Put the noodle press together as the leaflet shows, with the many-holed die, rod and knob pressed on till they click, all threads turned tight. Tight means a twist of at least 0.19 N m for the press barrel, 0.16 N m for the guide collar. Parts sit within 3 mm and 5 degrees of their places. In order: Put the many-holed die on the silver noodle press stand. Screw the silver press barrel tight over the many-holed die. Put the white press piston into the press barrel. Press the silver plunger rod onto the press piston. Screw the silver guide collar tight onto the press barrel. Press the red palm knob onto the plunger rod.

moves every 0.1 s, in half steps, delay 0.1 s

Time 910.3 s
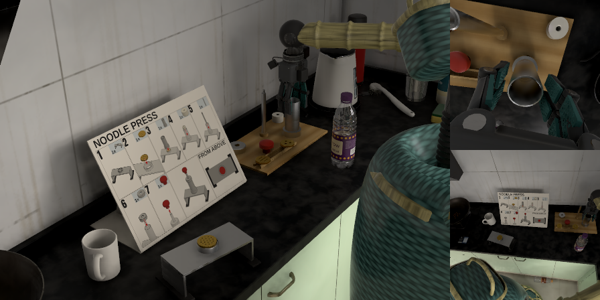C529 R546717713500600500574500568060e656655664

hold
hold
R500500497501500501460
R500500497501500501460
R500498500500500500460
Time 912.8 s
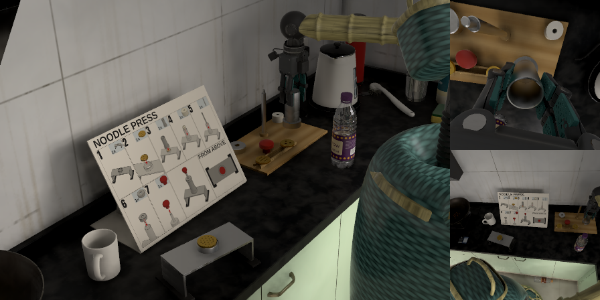C529 R546706712499600500573500569044e656650663

R471444425500480500500
R467454406499478499500
R467464401499478499500e490480496
R465470401500478500500e489486497
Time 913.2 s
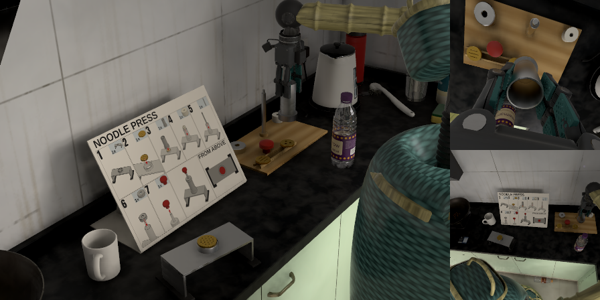C529 R540695695500600500561500579044e655644661

R465474398500476500500e483484497
R465474398499476499500e479480495
R463476396497478500500e475480497
R462480395499478501500e472480497
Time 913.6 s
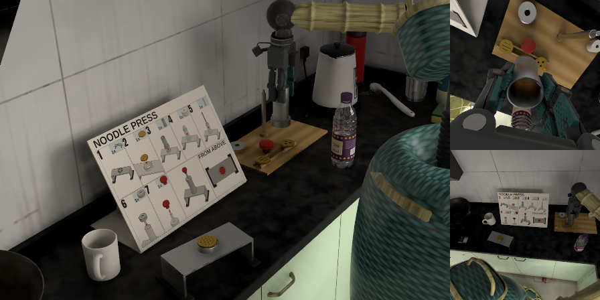C529 R532689673500600501546499589044e651639660

R463482396499476501500e468480495
R463482396499476499500e462480495
R463484396499478499500e456480495
R463486396500478500500e455480494
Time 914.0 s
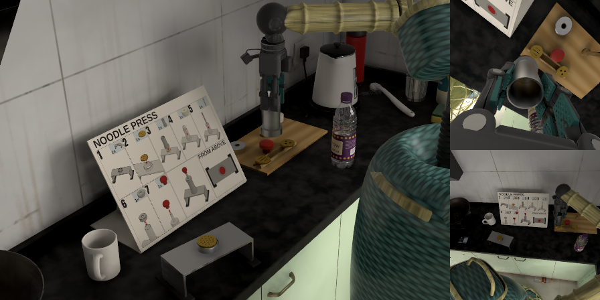C529 R525685650500600501530499595044e643635659

R462486395499478501500
R462488395497478500500
R462490395499476499500e442480489
R463490393500476500500e438484488
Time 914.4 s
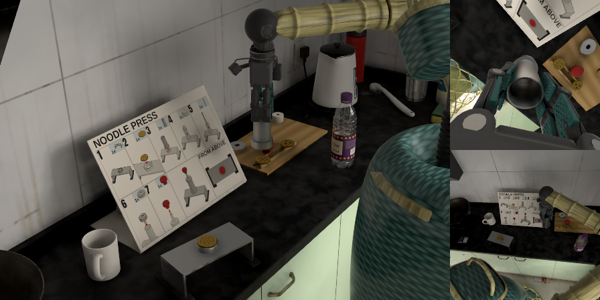C529 R517683627500600500513500599044e631630657

R463492396499478501500e437482486
R462492395499478501500e432480482
R463494393500476500500e427482479
R465494395500476500500
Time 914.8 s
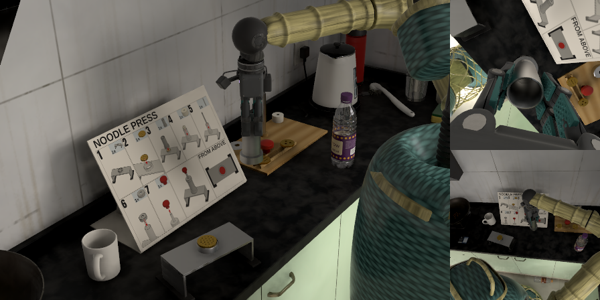C529 R509681604500600501495499600044e616625653

R463496396497478500500
R463496396497478500500e421486471
R463500396500478500500e420490469
R463502396500478500500e418490465
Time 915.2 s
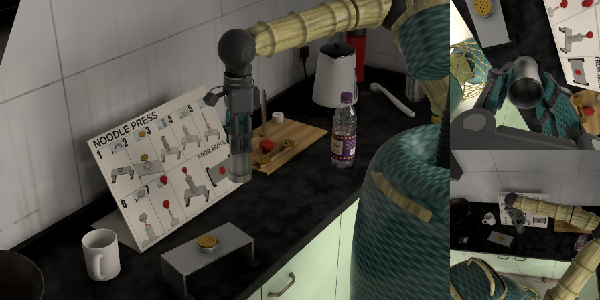C529 R501681581500600500478500597044e598621646

R463506396499476501500e419492459
R465510398499476501500e420496458
R467514406499480501500e424500459
R471516419500482500500e434502464
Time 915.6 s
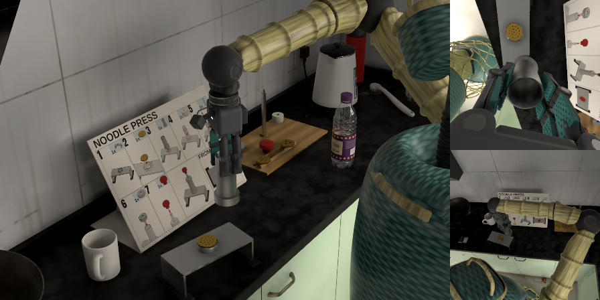C529 R493683558500600500461500592044e580620637

R481516446500488500500
R489514469499492501500
R496508487
hold
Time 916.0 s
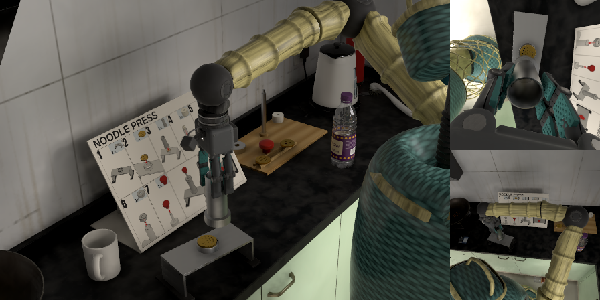C529 R489686547500600500453500588044e573621633

hold
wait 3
R501500501
hold
hold
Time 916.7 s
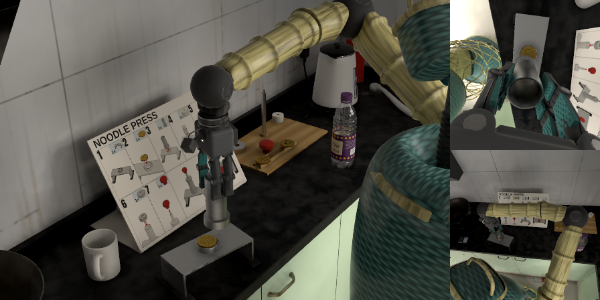C529 R489687548500600500453500588044e574621633

hold
R494500497
R489504494
R480512491
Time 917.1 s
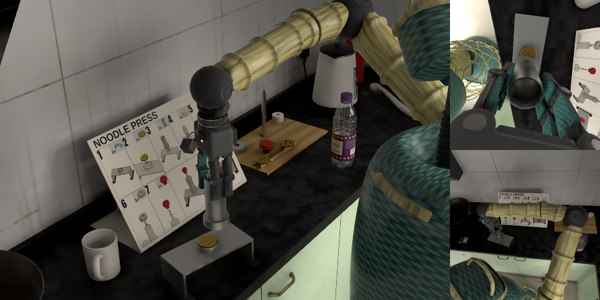C529 R488687547500600500453500588044e572621632

R475522488
R476530490
R483534491e477520497
R493530496500500500500
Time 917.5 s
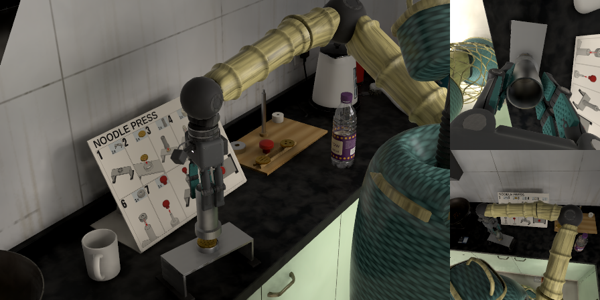C529 R483694545500600500453500588044e567624630

R499524499
R500516500
R500512500
R500510500
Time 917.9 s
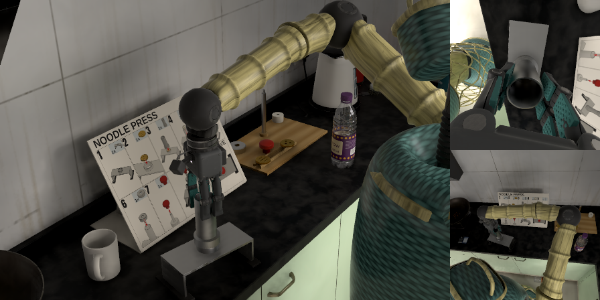C529 R483698545500600500453500588044e566626631

R501510499
hold
hold
R500502500500544500500e503484492
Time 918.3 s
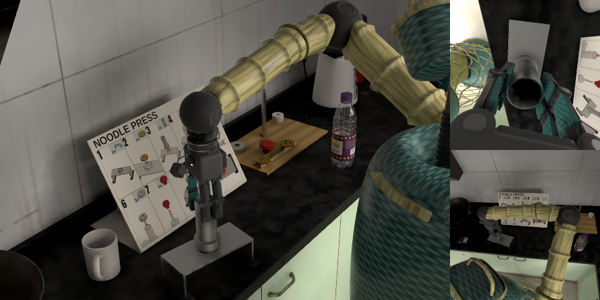C529 R483699545500600500453500588044e566626631

R500502500500588500500
R500502500500602500500e513448473
R499502501500604500500
R499502501501604499500e513444465
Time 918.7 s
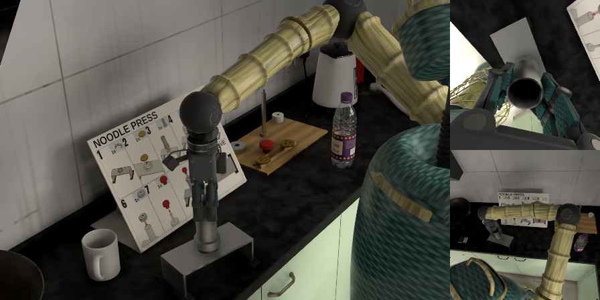C529 R483700545500600499524501597044e568616625

R500502503501602499500
R500504503503604500500e513440456
R500504503503604500500
R500504503503602500500e511438445
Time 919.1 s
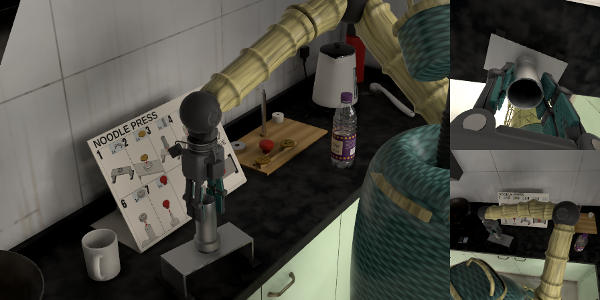C529 R483700545499600499586501552044e572604617

R500504503503604497500
R500504503503604497500
R501504504501604499500e509442432
R501504504503604500500
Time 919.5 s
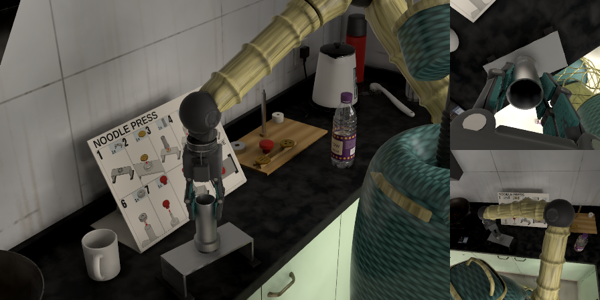C529 R483700544500600499597500475044e574591604

R501504504503602500500
R501504504503602497500e508450417
R501504504503602497500
R501504504503604500500
